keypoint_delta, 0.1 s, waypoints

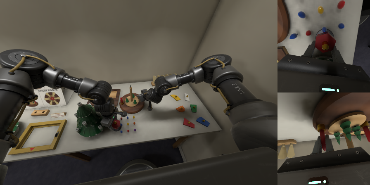R 14 547 471, -35 70 62, -87 0 -50, 13. L -162 573 255, 0 100 0, -30 0 -96, 51. Base. Camera 608, 0 74 68, 100 0 0

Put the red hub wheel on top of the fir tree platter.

R500503500489501493511501505 L500455501502500508497501490 B500500500
